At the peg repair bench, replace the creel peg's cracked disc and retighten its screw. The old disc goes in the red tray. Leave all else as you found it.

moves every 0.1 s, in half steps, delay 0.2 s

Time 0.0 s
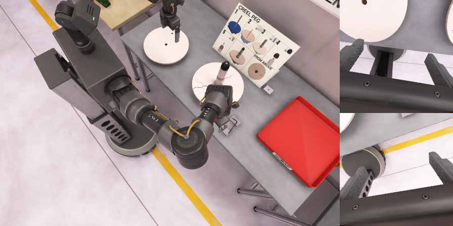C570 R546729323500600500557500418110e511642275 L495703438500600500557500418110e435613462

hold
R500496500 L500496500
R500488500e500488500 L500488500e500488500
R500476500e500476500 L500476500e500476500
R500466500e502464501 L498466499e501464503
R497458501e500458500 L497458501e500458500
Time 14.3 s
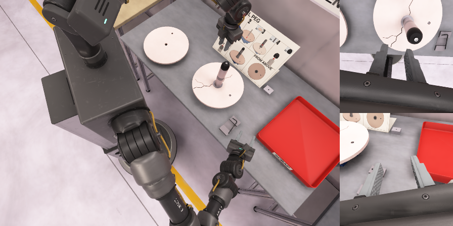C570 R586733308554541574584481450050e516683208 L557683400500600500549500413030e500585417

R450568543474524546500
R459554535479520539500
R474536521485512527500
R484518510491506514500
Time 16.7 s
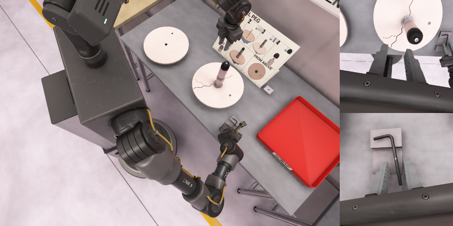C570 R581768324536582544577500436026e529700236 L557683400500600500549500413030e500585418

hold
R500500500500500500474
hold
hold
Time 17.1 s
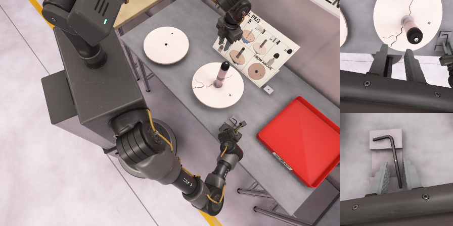C570 R582768325536582544577500436024e529700237 L557683400500600500549500413030e500585418

hold
hold
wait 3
R500492500 L504514501e504506495
R499480502501500498500 L508526502e510514495
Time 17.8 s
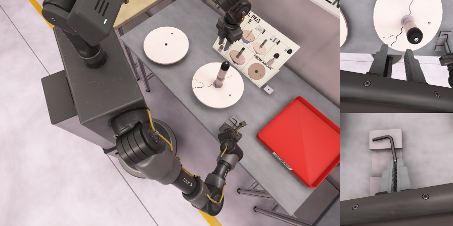C570 R582768325536582544577500436005e529700237 L557683400500600500549500413030e500585418

R499462504500498494500 L506522502e507512498
R499448510502496488500
R498438527505492472500
R496434539507488454500
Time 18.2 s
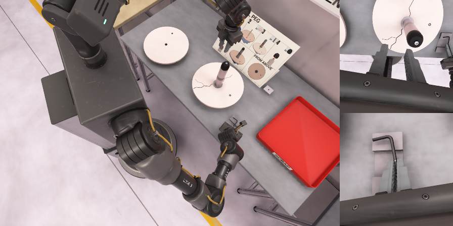C570 R582763325538581544578498437005e529698235 L558687400500600500549500413030e501587417

R493432546508486444500e461522485
R492430546508486442500
R493430546507486439500
R492430546507486439500 L502500501
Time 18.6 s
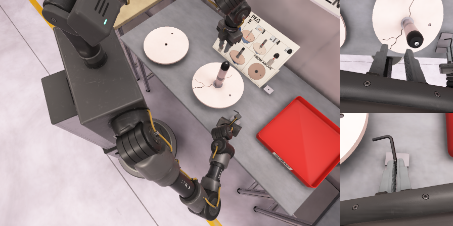C570 R581749333557563552579476444005e523702232 L558687400500600500549500413030e501587417

R489428547505484441500
R486422550500484441500
R483416551493486443500
R478412556486486445500
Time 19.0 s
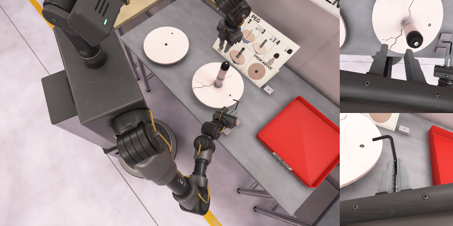C570 R579734343571534562569446451005e516710237 L558687400500600500549500413030e501587417

R474406561481486448500
R473402563475488448500
R471400562470490450500e519512559
R469398563467490452500e523510566
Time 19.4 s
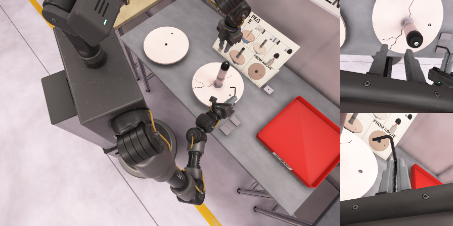C570 R574715355573513567547419465005e515714247 L558687400500600500549500413030e501587417

R469396563467490452500
R471404562469490454500
R480428555474492462500
R493462542483494474500
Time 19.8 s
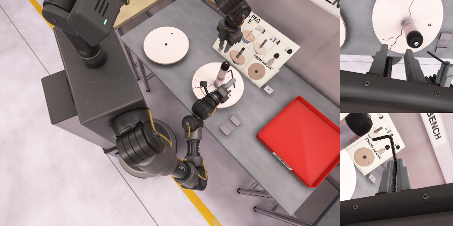C570 R568694368571504570516402489005e520716262 L558687400500600500549500413030e501587417

R503496530492496487500
R510516520
R511520512
R508514507
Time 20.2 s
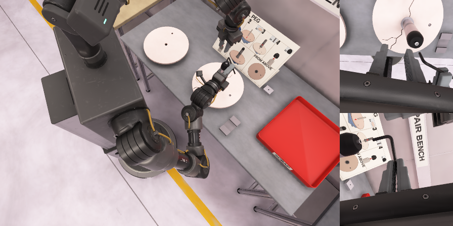C570 R567688376569500572500400500005e522716268 L558687400500600500549500413030e501587417

R503508503
hold
hold
hold
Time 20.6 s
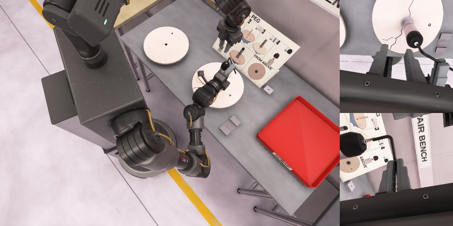C570 R568690378569500573501400500005e522716268 L558687400500600500549500413030e501587417

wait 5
R498500499
R498504499
R496508499
R497512497498502499500
R497512497
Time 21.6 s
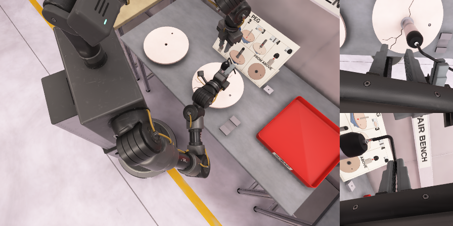C570 R568691378569500573501400500005e522716268 L558687400500600500549500413030e501587417

R498510499
R500508500
R500506500
R500504500
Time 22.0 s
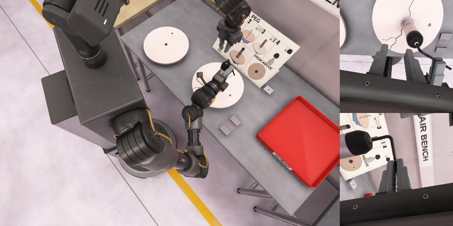C570 R567693377569501572500400501005e520717268 L558687400500600500549500413030e501587417

R500504500
hold
hold
R500500500500500500500
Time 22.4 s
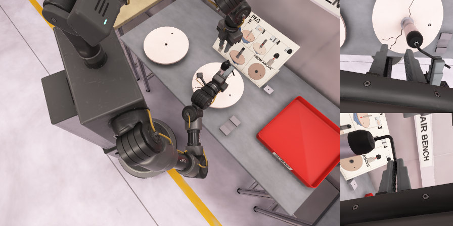C570 R567694377569500572500400500005e520717268 L558687400500600500549500413030e501587417

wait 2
R501500503500492500500
R505500504500484500500
R511500506500474500500
R514500509498466499500 L500500500
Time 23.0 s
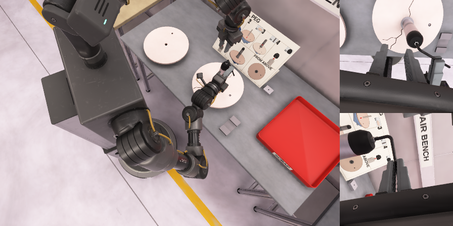C570 R568694377567500574500400500005e524714264 L558687400500600500549500413030e501587417

R514500509498464499500
R513500511498466499500e559434460
R511500510500466500500
R511502512500464500500
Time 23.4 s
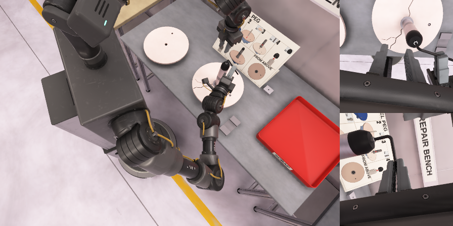C570 R571694379547500588500400500005e538701253 L558687400500600500549500413030e501587417

R510502514500464500500
R510502514498466499500
R508500515498466499500
R507500517498464499500
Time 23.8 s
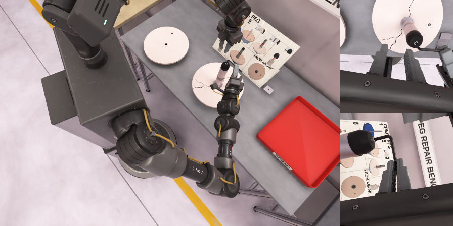C570 R573694381521499598500400499005e546691252 L558687400500600500549500413030e501587417

R507502517498464499500
R507502517498466499500
R505502518498466499500
R503500518499466497500
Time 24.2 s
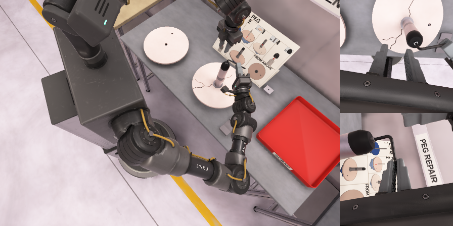C570 R575694384495500600501400500005e553684258 L558687400500600500549500413030e501587417

R501500515501472498500
R500500513500480500500
R498500506500496500500
R496500499499508497500
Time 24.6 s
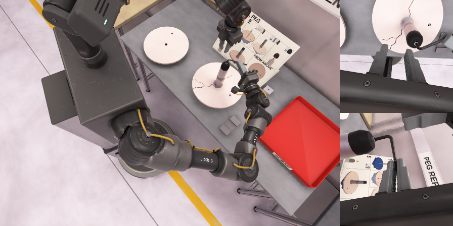C570 R576694386472500596501400500005e558678267 L558687400500600500549500413030e501587417

hold
hold
hold
hold
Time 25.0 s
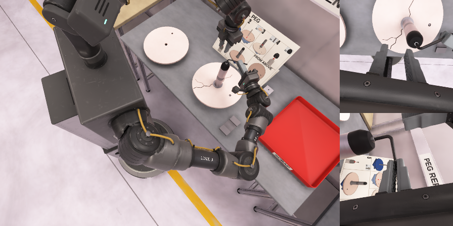C570 R576694386474500597500400501005e557679265 L558687400500600500549500413030e501587417

R499496504
R497492501
R497482501
R499476496502502501500
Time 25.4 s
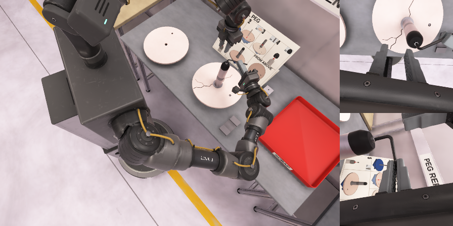C570 R576694386474501596500400501005e557678265 L558687400500600500549500413030e501587417

R509480465501504503500
R517494434500506506500
R518518430500518519500
R512544443500530534500
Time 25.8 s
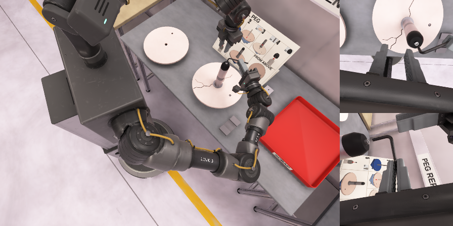C570 R577690382476501597501400501005e556677258 L558687401500600500549500413030e501587417

R507560452499538542500
R505564458498540544500
R505564459498540544500e441548454
R505566459498540544500e444542459
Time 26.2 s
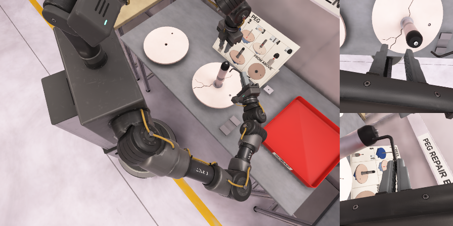C570 R580700370497498600525403499005e545688246 L558687400500600500549500413030e501587417

R506566456498540544500
R504566455497540543500 L501500498500500500490
R505564453494540544500 L502502492
R502566454493538546500 L507506485
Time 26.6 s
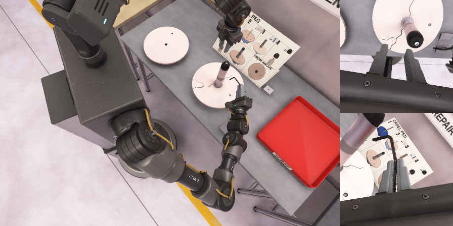C570 R581714361526504597553416489005e534697238 L558687400500600500549500413030e501587417

R502566454493538546500 L515514473500502500500
R505564453492536546500 L522522463500504500500
R503564453489534547500 L524528457500504500500
R503564451487534546500 L522530463
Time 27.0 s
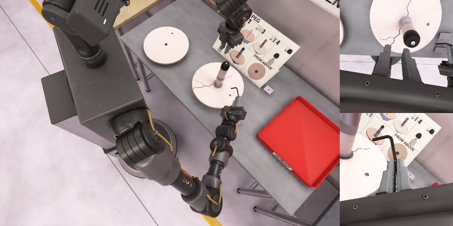C570 R582727351548521586573437475005e525701233 L560689396500600500549500413020e504590412

R501560452486532548500 L514532477501502498500
R498560453486530550500 L507532492
R496558454486530550500 L500524500
R496558453484530549500e527478500 L499516502
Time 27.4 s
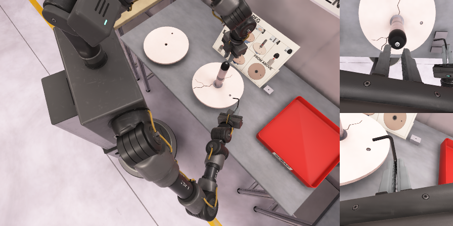C570 R582740340555546570583462460005e524700231 L564696389500600500547500412020e507596408

R497556451484528549500
R497556451484528549500
R495552458488524544500
R495546469489518534500
